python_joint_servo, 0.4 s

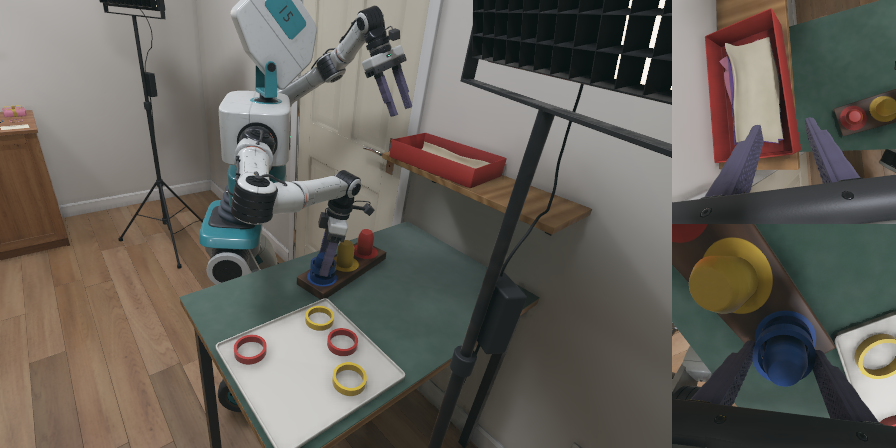R joints 76 91 -87 135 -90 90 46, 245 -356 79, -18 1 -98, -4 -100 0, 74. L joints 125 -11 -67 54 89 -102 10, 477 -128 490, 44 -19 -88, -80 -54 -28, 55. Torso joints 334. Base. Camera 120 -1281 723, 14 87 -48, 99 -12 8
right.servo_j([1.326, 1.585, -1.511, 2.352, -1.571, 1.562, 0.803])
right.gripper.move(0.074)
left.servo_j([2.184, -0.184, -1.176, 0.941, 1.559, -1.778, 0.168])
left.gripper.move(0.055)
torso.move(0.334)
base.move(0.000, 0.000, 0.000)

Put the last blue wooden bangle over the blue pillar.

right.servo_j([1.293, 1.580, -1.535, 2.344, -1.613, 1.519, 0.801])
right.gripper.move(0.065)
